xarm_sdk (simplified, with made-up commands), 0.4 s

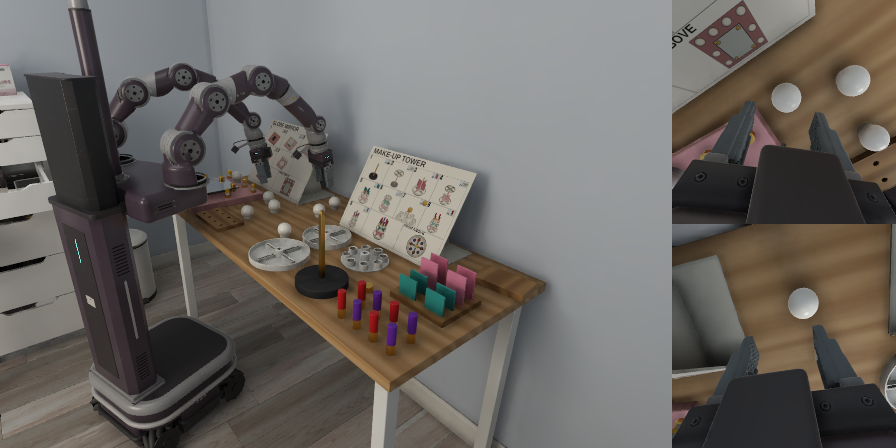R 557 -342 110, 18 -6 -98, -34 -94 -1, 62. L 472 -122 104, 9 -17 -98, -87 -50 0, 62. Base. Camera -706 -1239 600, 76 51 -40, 56 -83 1
right.set_servo_cartesian([557.1, -342.2, 109.9, -179.7, -10.8, -19.8])
right.set_gripper_position(561)
left.set_servo_cartesian([472.1, -121.8, 104.1, 179.8, -11.2, -60.1])
left.set_gripper_position(563)
base.move(0.0, 0.0, 0.0)

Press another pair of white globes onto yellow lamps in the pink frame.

right.set_servo_cartesian([577.2, -373.8, 84.6, -180.0, -11.3, -19.7])
left.set_servo_cartesian([471.9, -128.6, 83.2, 179.7, -11.4, -60.1])
